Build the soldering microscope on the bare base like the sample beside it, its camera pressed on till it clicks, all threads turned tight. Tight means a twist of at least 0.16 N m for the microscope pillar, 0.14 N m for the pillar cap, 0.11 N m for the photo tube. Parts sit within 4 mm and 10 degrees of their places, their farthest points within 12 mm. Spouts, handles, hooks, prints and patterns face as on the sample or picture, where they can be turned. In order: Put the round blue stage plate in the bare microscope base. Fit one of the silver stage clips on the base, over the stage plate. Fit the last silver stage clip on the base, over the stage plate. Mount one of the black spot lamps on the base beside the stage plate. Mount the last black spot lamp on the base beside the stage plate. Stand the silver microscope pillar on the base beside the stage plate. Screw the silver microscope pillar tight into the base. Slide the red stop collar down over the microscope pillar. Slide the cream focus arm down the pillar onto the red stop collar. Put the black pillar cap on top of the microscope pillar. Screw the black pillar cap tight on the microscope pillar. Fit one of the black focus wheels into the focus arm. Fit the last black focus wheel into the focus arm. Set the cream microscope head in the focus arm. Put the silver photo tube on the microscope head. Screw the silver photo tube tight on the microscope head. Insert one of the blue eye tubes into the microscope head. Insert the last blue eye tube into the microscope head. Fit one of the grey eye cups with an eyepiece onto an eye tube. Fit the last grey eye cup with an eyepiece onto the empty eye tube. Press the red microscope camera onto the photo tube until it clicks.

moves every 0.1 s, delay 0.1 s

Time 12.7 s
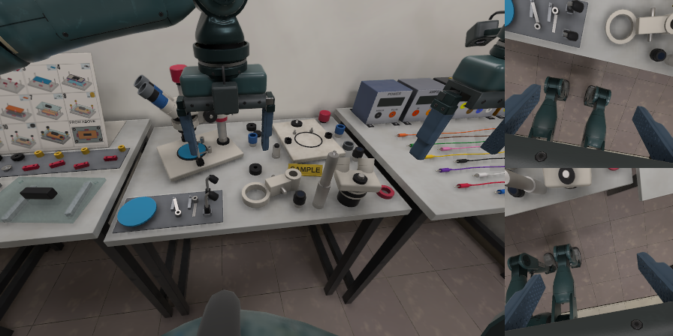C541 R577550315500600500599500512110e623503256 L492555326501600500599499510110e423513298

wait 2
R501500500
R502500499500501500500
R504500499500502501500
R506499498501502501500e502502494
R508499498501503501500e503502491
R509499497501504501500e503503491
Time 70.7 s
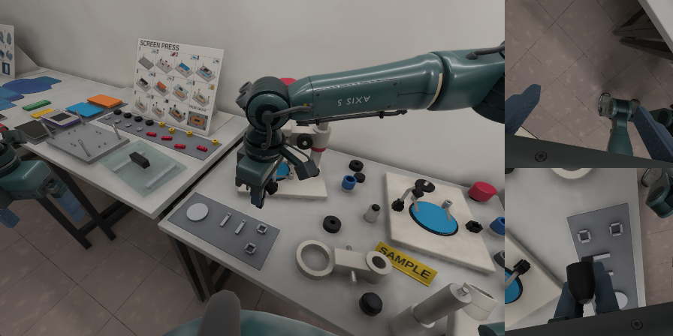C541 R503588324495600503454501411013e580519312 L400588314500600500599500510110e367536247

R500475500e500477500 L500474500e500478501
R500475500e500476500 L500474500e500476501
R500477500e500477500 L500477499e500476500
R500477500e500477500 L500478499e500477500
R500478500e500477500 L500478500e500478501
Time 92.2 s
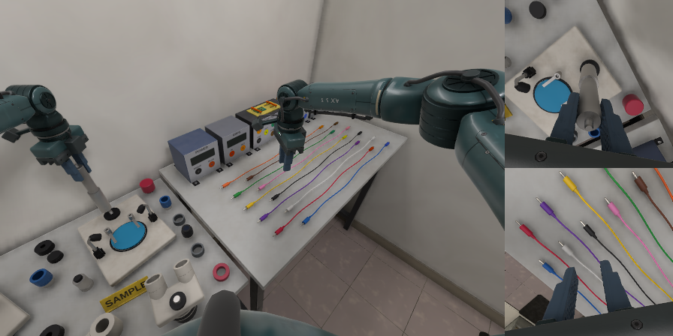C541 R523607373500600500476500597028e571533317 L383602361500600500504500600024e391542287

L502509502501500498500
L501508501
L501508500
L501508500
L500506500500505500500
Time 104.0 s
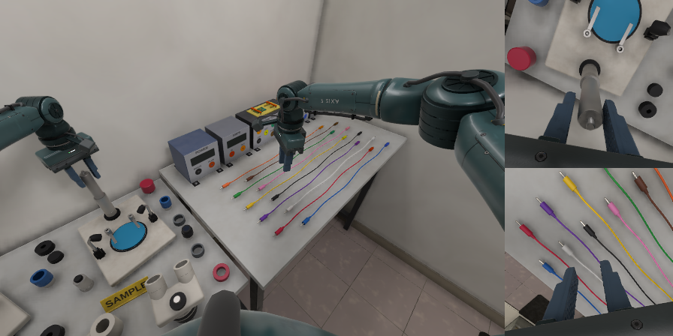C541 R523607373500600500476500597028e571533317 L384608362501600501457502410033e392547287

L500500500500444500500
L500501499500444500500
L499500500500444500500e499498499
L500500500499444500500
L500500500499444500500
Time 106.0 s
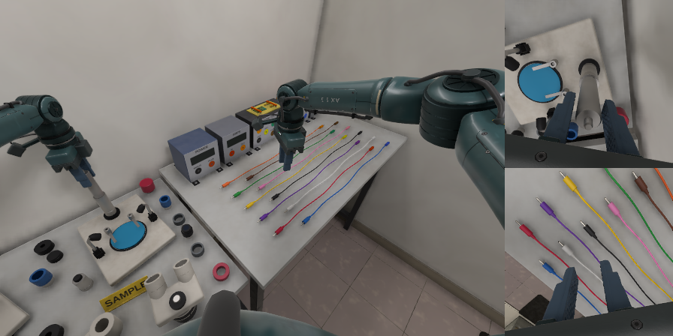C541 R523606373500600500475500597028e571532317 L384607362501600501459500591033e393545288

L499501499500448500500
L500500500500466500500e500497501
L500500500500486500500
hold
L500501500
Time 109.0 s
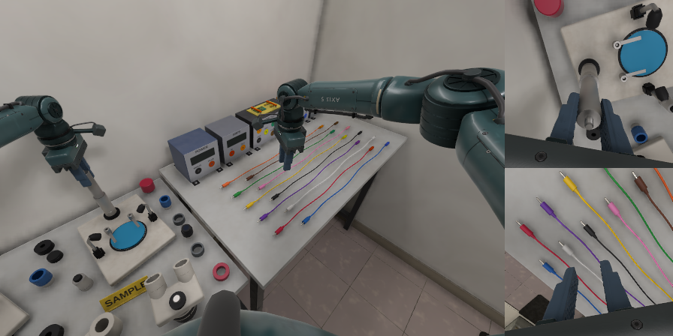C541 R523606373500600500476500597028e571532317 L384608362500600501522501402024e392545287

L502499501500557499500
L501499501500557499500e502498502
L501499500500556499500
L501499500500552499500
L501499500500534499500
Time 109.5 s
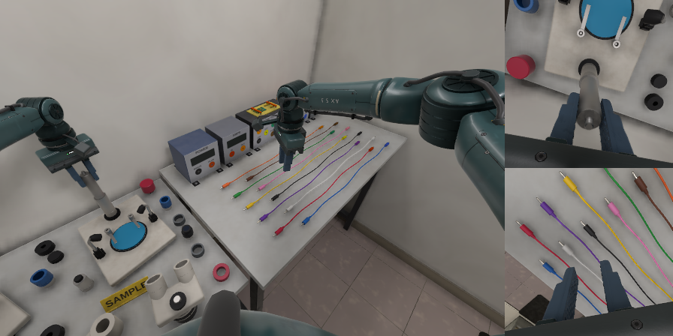C541 R523607373500600500476500597028e571533317 L384609362500600501423501436024e392547287

L501499500500514499500
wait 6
L501500500
hold
hold
L501500500500492499510
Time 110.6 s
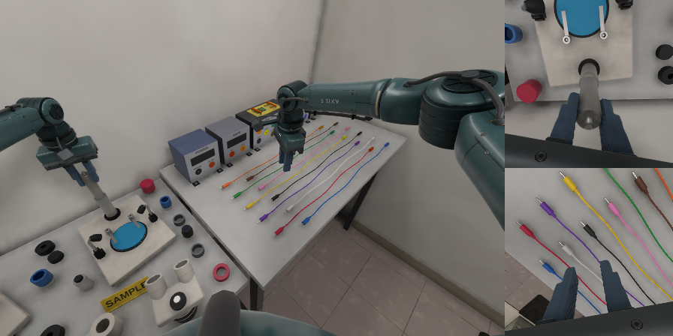C541 R523607373500600500476500597028e571533317 L384609362501600501412501453024e392547287

L501501500500482499509
L501501500499466499500
L501501500499453499500e502498501
L501501500500446499500
L499500500500444500500
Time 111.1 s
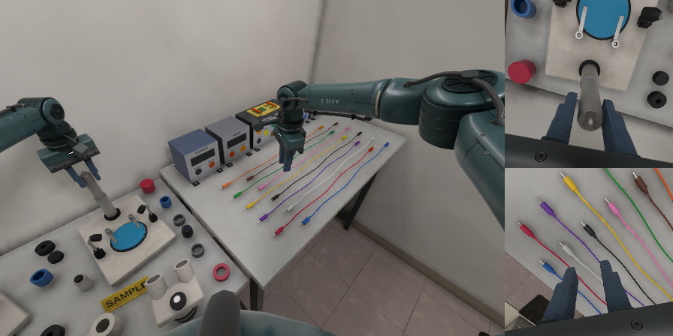C541 R523607373500600500476500597028e571533317 L385609362501600501440501420033e393547288

L499500500500444500500
L500500500499444500500
L500500499499444500500e500498500
L500500500500444500500
L500500500500444500500
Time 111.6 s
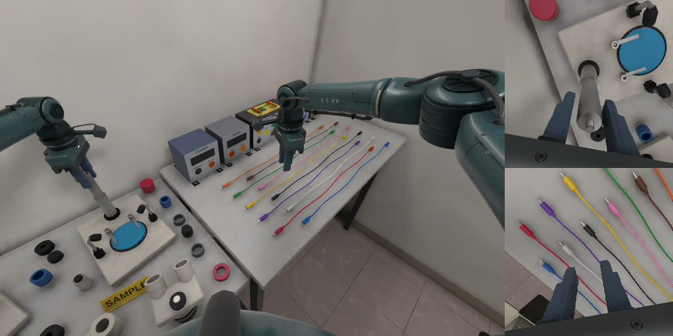C541 R523606373500600500476500597028e571533317 L384608362501600501544500410033e392546287

L500500500500444500500
L500500500499444500500e502498501
L500500500499444500500
L500500500500444500500
L500500499500444500500
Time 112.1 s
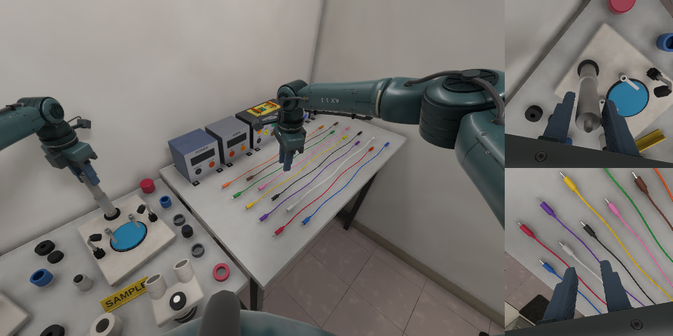C541 R523607373500600500476500597028e571533317 L384609363501600501598499479033e393546288

L500500500500444500500e500498501
L500500500500444500500
L500500500500444500500
L500500500500444500500
L500500500500444500500
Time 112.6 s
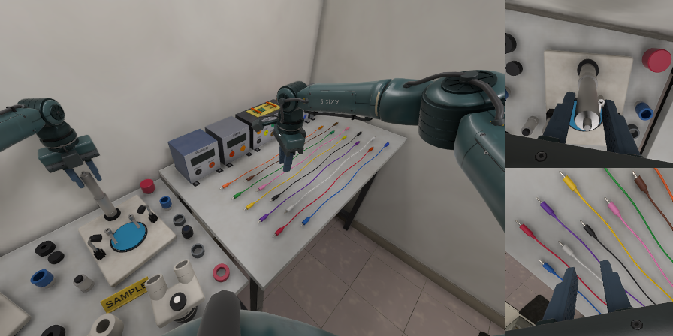C541 R523607373500600500476500597028e571533317 L384609362501600501571499571033e392547287

L500500500499444500500e502497502
L500500500499444500500
L500499501500444500500
L500500500500444500500
L499500499500444500500
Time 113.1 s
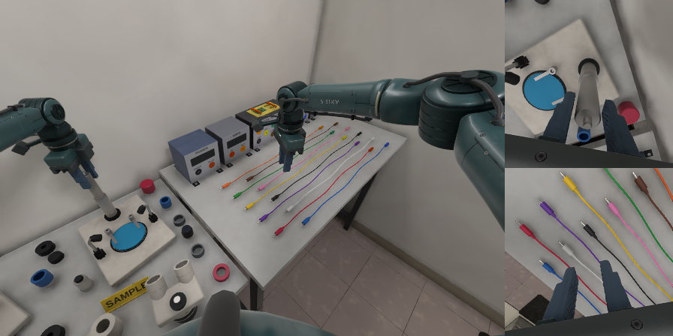C541 R523607373500600500476500597028e571533317 L384609363501600501469500595033e393547288

L500500500500444500500e499498499
L500500500500447500500
L500500500500466500500
L500500500500486500500
hold
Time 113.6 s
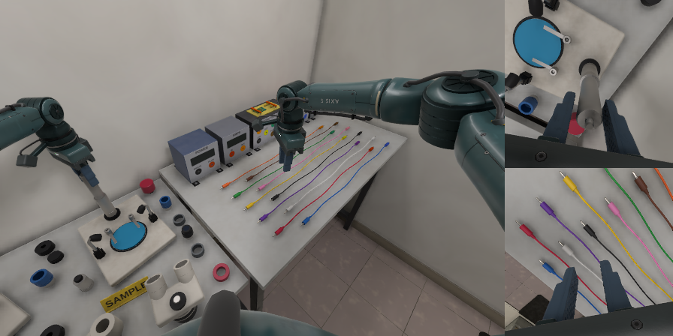C541 R523607373500600500476500597028e571533317 L384609362501600501410501544033e392546288

hold
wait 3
L500501500
hold
hold
hold
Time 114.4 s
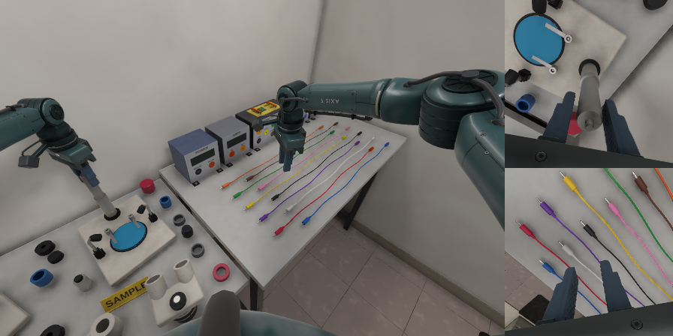C541 R523607373500600500476500597028e571533317 L384609362501600501410501543033e393546288

L500500500500508500467
L500500500500518500500
L500500500500533500500
L500500500500546500500
L499500500500553500500e501498502
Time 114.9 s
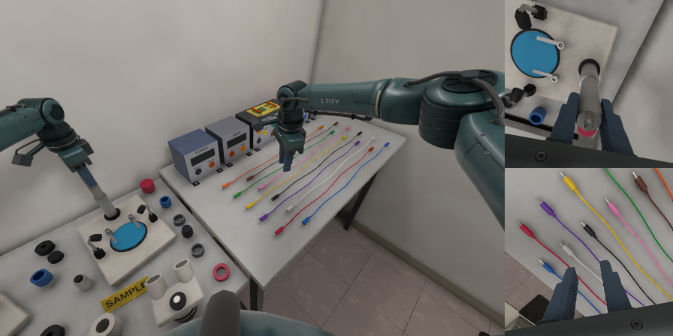C541 R523607373500600500476500597028e571533317 L384609362501600501436500577025e393547288

L499500500500555500500
L499500501501555500500
L499500501501554500500
L499500501501554500500
L499500501501555499500e500498501
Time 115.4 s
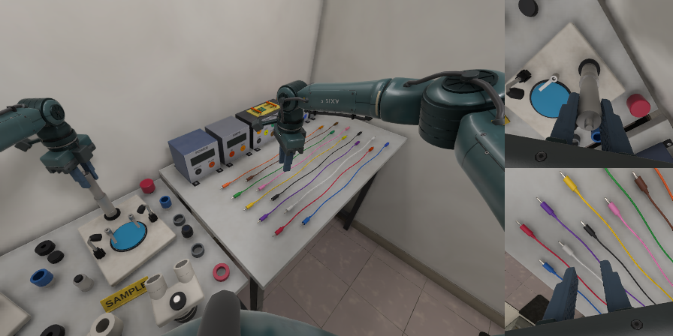C541 R523607373500600500476500597028e571533317 L384609362501600501528499596024e393547288

L499500501501555499500
L499500502501554499500
L500500502501554499500
L500499502501555499500
L500499502501555499500
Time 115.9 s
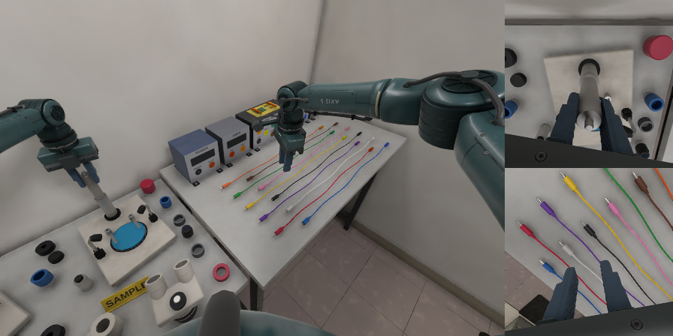C541 R523607373500600500476500597028e571533317 L384610362501600501592499540024e393547288

L500499502501555499500e500498501
L500499502501554499500
L500499502501554499500
L501499502500555499500
L501499502500555499500
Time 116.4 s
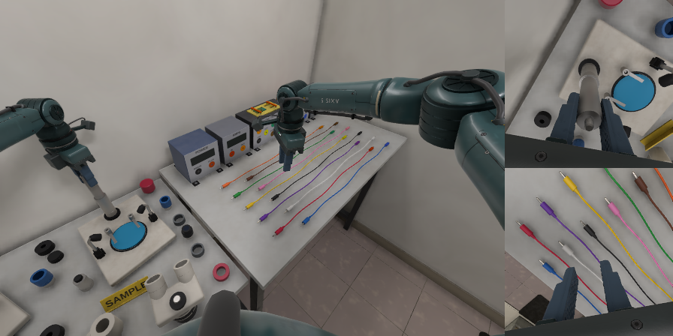C541 R523607373500600500475500597028e571533317 L384609362500600501585500447024e392547287

L501499502500555499500e502498501
L501499502500555499500
L501499502500555499500
L501499501500554499500
L502499501500555499500
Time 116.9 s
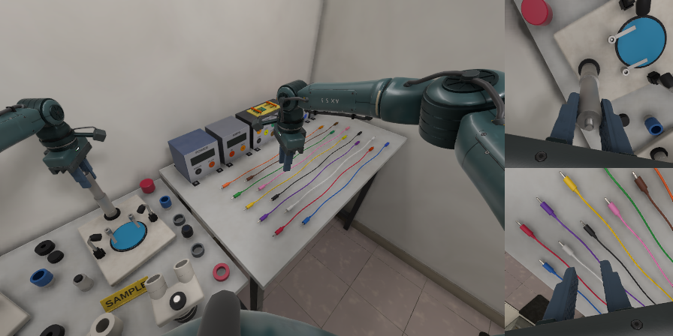C541 R523607373500600500476500597028e571533317 L384609362500600501494501400024e392547287

L502499501500555499500e501497501
L501499501500556499500
L500499501500554500500
L501499501500543500500
L501499500500529500500
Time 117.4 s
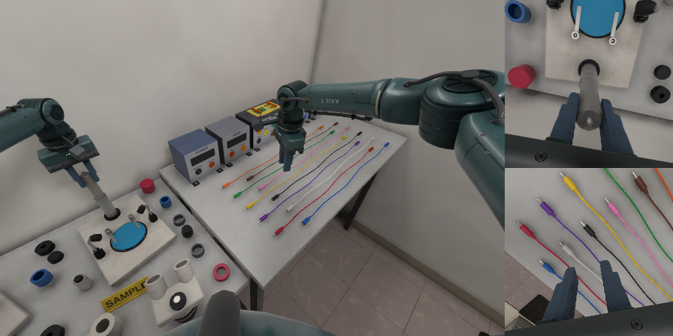C541 R523607373500600500476500597028e571533317 L384609362501600501419501442025e393547288

L501499500500516500500
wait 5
L501498500
hold
hold
L501498500500501500538
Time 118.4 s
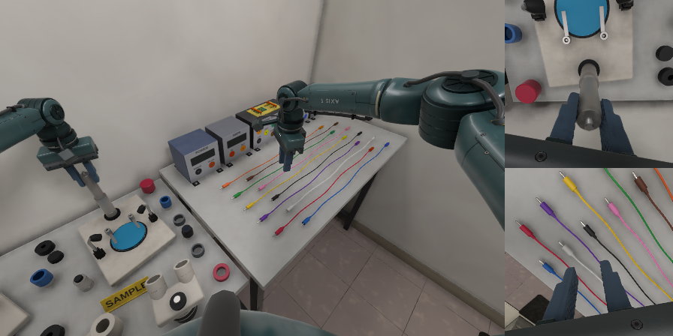C541 R523607373500600500476500597028e571533317 L384609362501600501412501453025e393547288

hold
hold
hold
hold
hold
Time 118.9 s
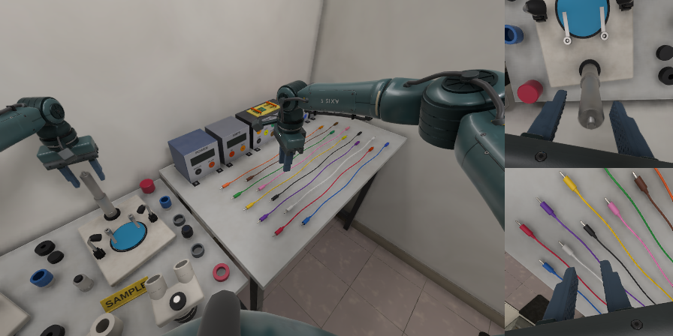C541 R523607373500600500476500597028e571533317 L384609362501600501412501453061e393547288

hold
hold
L500499500
L500495500
L500487500
L500478500
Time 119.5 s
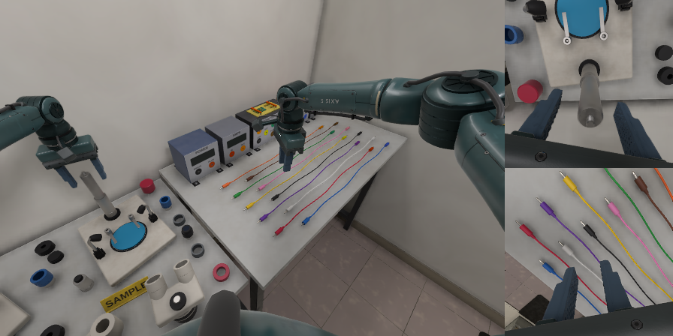C541 R523607373500600500476500597028e571533317 L384607362501600501412501453063e392546287

L502471500500499500500
L506469498500496501500
Re500501500 L516476494499492502500e493485494
L529488488498487503500e491488491
L540499484498484504500
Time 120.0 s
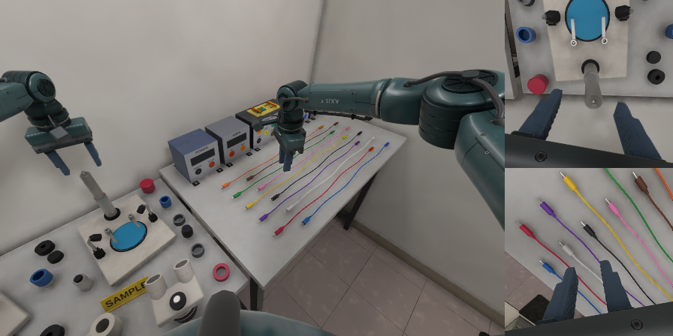C541 R523607373500600500476500597028e571533317 L391594360498600500417498444063e389539285

L545507482498482505500
L546512482498482506500
L546514482498481506500
L546515482499481506500
L546516482500481505500
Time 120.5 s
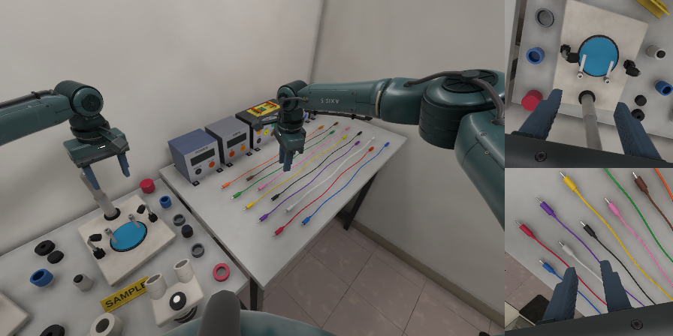C541 R523607373500600500476500597028e571533317 L414600350489599495440489421063e389541285

L545517482500482506500e512504511
L544518482500482506500e515503513
L544518482500482506500
L544518482501481506500
L544518482501481507500
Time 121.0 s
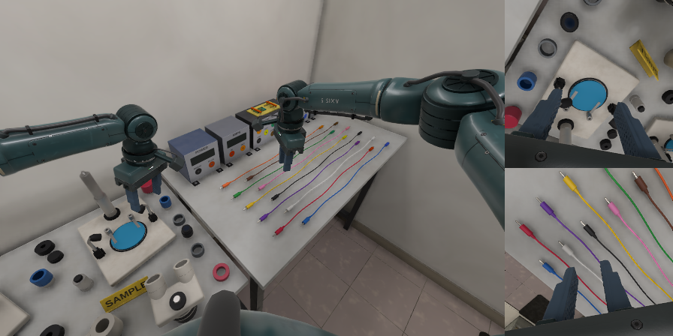C541 R523607373500600500476500597028e571533317 L438609341480598491470485406063e398544292

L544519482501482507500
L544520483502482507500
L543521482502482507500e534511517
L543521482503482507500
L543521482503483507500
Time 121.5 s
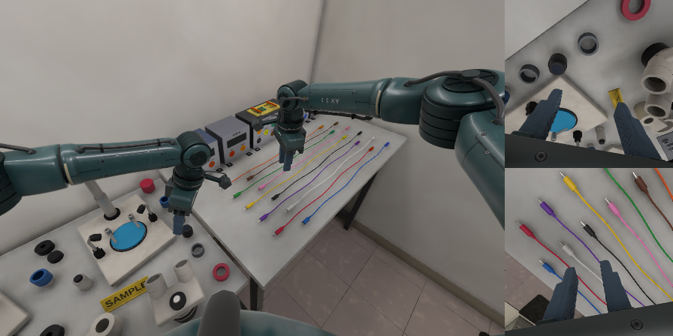C541 R523607373500600500476500597028e571533317 L458618332472595486501486401063e410549299

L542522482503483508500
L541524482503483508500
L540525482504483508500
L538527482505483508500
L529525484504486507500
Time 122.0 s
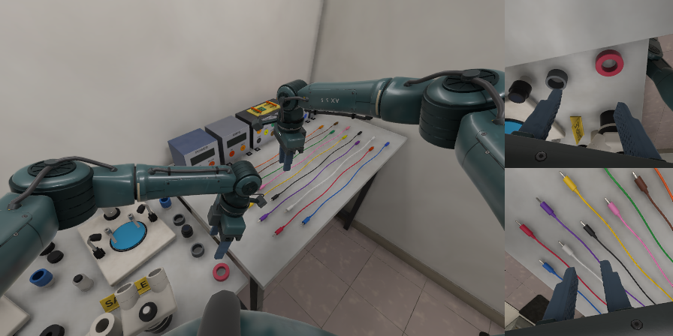C541 R523607373500600500476500597028e571533317 L480630322464592482532494406063e431558303

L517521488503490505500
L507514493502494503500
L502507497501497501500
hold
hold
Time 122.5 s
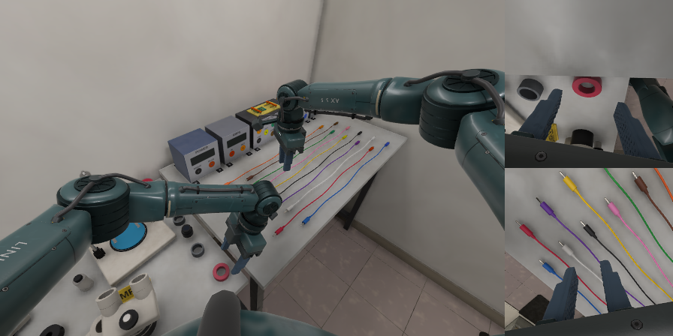C541 R523607373500600500476500597028e571533317 L486638318460590480545500411063e442565302

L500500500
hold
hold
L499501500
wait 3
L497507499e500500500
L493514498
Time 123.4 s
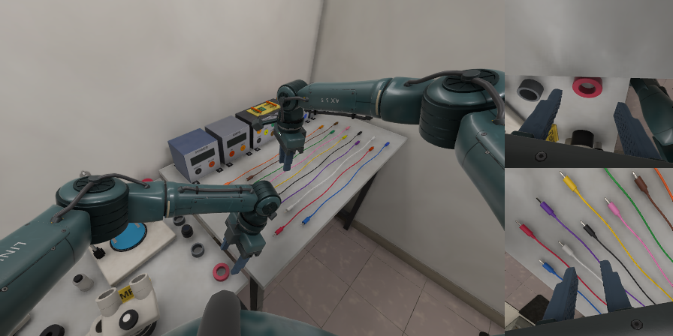C541 R523607373500600500476500597028e571533317 L486639318461590480545500411063e441565302

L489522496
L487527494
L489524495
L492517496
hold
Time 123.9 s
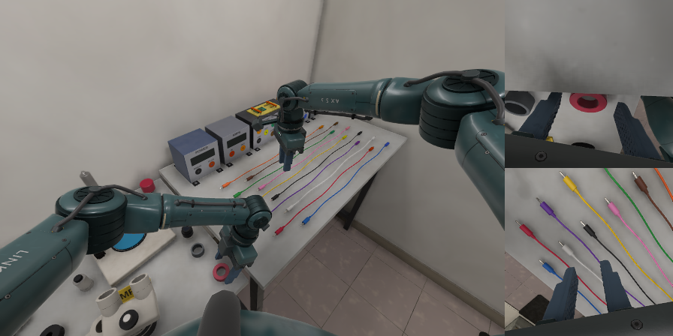C541 R523607373500600500476500597028e571533317 L481650316461590480545500411063e439571300

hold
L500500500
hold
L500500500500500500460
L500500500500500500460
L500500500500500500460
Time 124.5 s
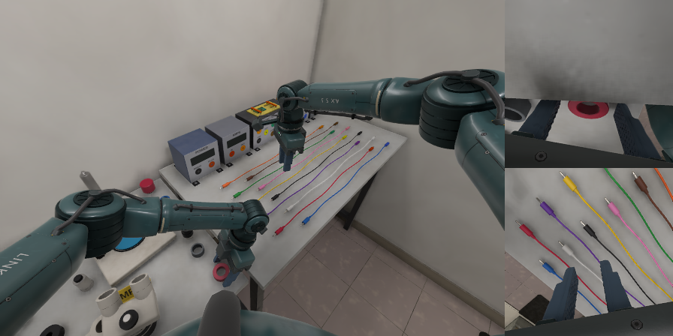C541 R523607373500600500476500597028e571533317 L480651315461590480545500411056e438571300

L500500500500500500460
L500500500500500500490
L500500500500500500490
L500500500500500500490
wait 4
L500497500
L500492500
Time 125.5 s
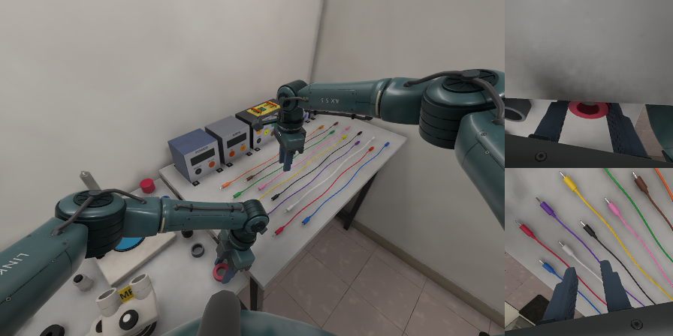C541 R523607373500600500476500597028e571533317 L480651315461590480545500411044e438571300

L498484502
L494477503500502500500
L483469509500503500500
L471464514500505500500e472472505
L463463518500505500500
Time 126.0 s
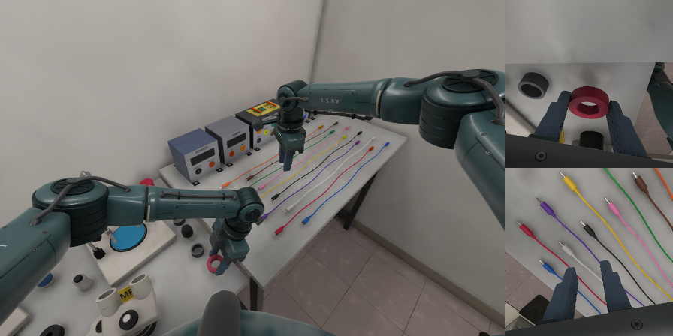C541 R523607373500600500476500597028e571533317 L473638319460590482541500409044e430562302

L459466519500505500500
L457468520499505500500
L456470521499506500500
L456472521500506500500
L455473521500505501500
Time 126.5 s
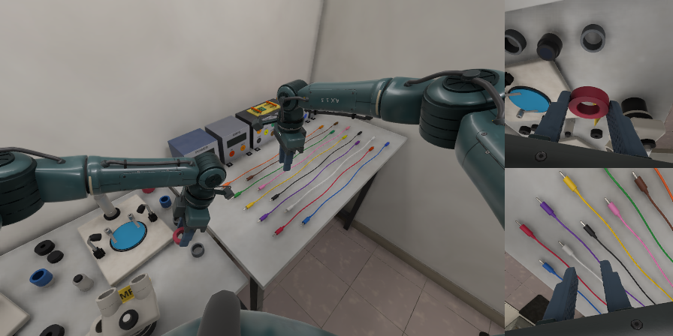C541 R523607373500600500476500597028e571533317 L451621329459590486532500405044e412550299

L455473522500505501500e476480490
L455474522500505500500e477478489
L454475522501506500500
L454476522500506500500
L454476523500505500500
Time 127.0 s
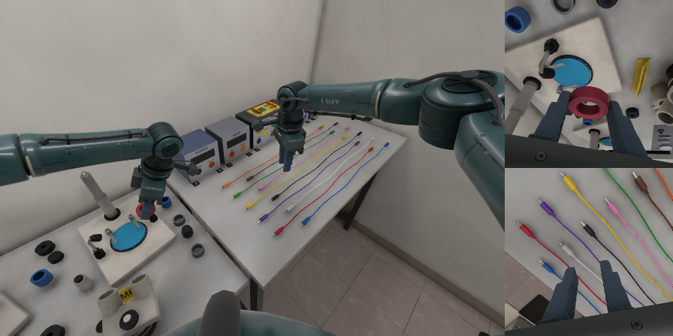C541 R523607373500600500476500597028e571533317 L428609341458590491522500402044e400541294

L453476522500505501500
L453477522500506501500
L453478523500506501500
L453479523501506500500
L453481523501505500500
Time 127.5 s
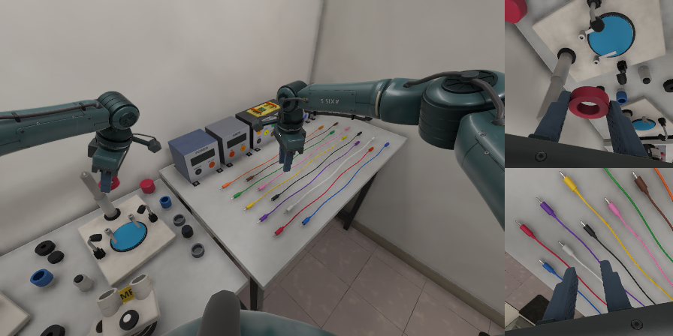C541 R523607373500600500476500597028e571533317 L406598352457590494513500401044e395537290

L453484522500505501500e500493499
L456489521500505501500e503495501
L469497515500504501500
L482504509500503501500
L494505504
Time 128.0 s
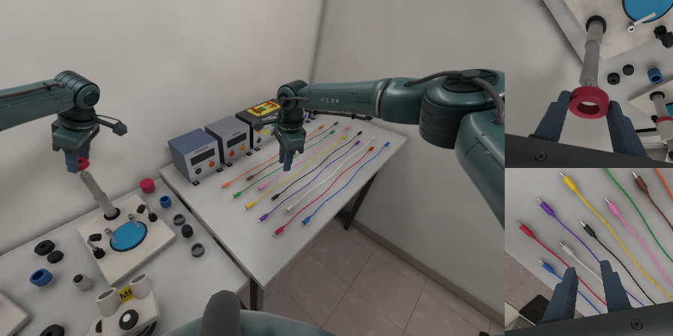C541 R523607373500600500476500597028e571533317 L384592362456590498505500400044e395535290

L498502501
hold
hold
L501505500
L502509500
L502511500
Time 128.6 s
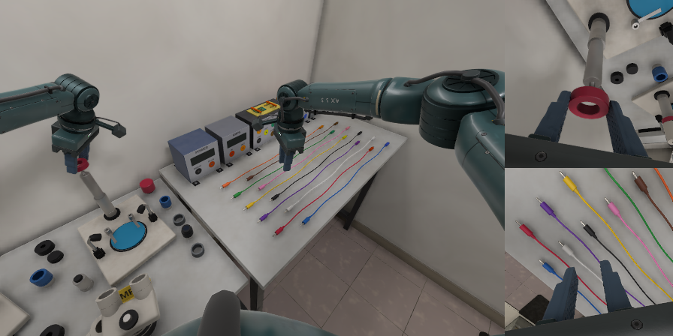C541 R523607373500600500476500597028e571533317 L384594362455589498505500400044e395536290

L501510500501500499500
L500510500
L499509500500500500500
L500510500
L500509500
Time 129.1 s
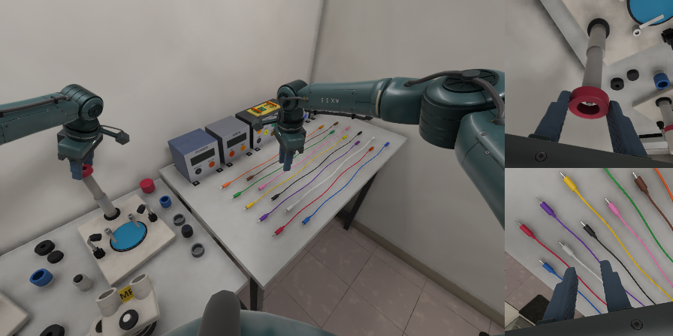C541 R523607373500600500476500597028e571533317 L384599362456590499505501400044e395538290

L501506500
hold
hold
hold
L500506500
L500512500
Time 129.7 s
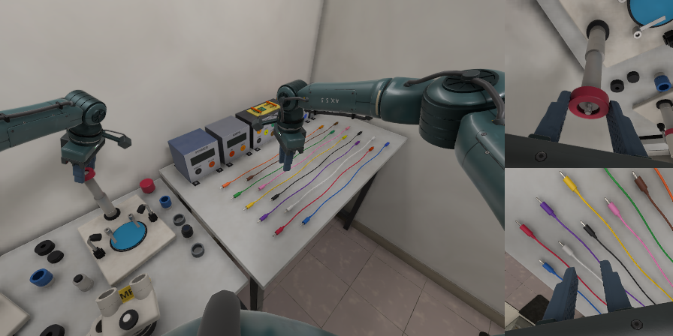C541 R523607373500600500476500597028e571533317 L384601362456590499505501400044e395539290

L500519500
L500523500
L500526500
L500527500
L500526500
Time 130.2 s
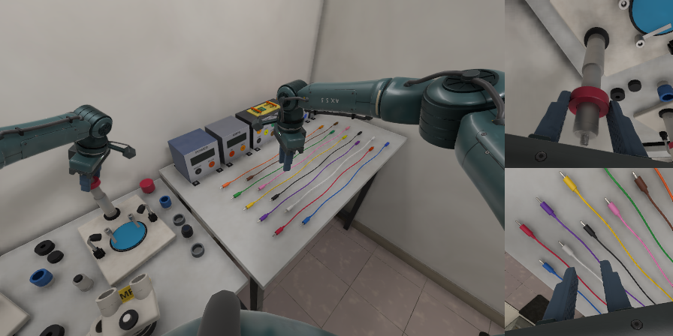C541 R523607373500600500476500597028e571533317 L384611362456590499505501400044e397544291

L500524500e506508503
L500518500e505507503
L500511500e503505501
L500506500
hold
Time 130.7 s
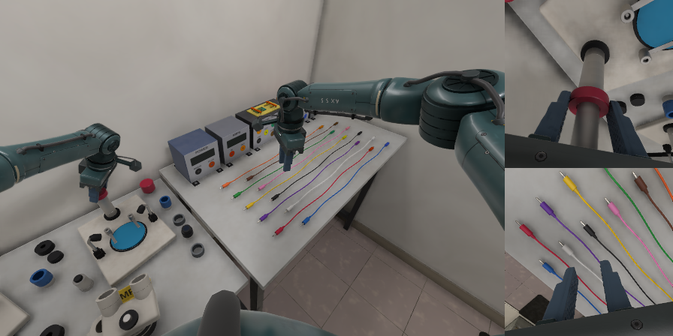C541 R523607373500600500476500597028e571533317 L384622362456590499505501400044e399550292

hold
hold
L500501500500500500512
hold
L500501500
hold
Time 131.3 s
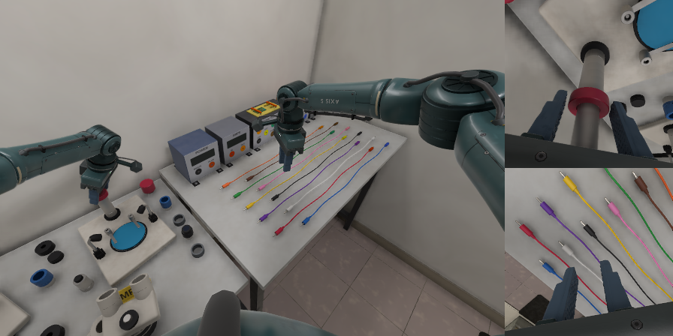C541 R523607373500600500476500597028e571533317 L384623362456590499505501400056e399550292

L501498500
L502496500
L505490500
L509482500501499499500
L517474498502496498500
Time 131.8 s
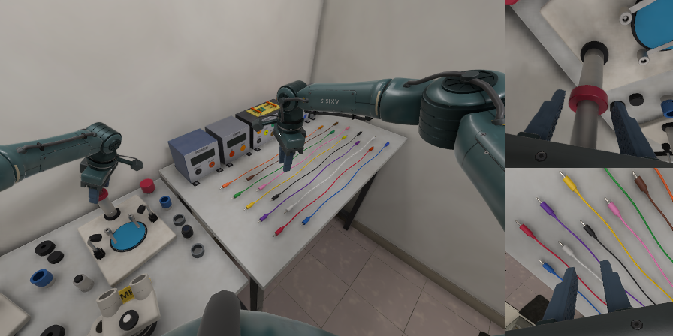C541 R523607373500600500476500597028e571533317 L386619362456590499505501400056e398548292

L527468492502492497500
L536468484503489496500
Re500501500 L539474475503487496500e488482491
L539482467502487496500
L538489460502487496500
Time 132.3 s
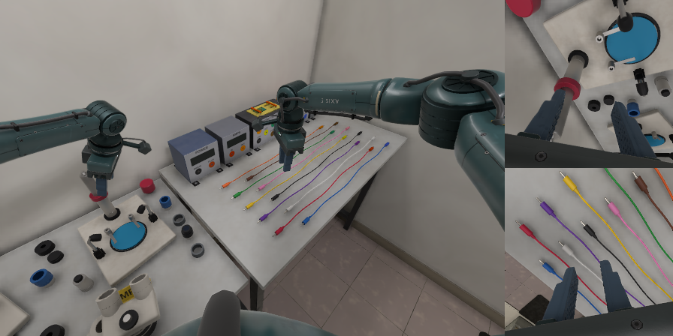C541 R523607373500600500476500597028e571533317 L402605354462592497521505402056e394540289

L534495456502487496500
L530500452502487496500
L525504449501487496500e482500481
L520507447501487496500
L515510446501487496500
